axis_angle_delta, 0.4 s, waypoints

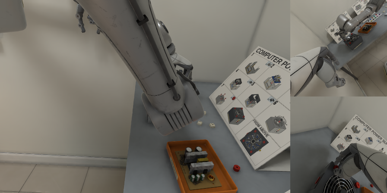R 620 -139 111, 3 -3 -100, 73 -68 4, 8, tips 16 37 134, 26 62 135, 6 59 134, -11 46 60. L 497 255 272, 0 0 -100, -56 83 0, 31, tips 13 -18 134, 16 -84 136, 7 -47 80, -11 -43 71. Base. Camera -1 -447 438, 69 52 -50, 63 -77 7

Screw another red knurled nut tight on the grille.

right position: 0.1 0.1 0.2; rotation: -0.02 0.01 1.00 8.3; gripper: 0.6; thumb: 0.0 0.0 0.0; ring: 0.0 0.0 0.0
left position: 0.0 0.0 0.0; gripper: 3.1; thumb: 0.0 0.0 0.0; index: 0.0 0.0 0.0; middle: 0.0 0.0 0.0; ring: 0.0 0.0 0.0
base: 0.0 0.0 0.0
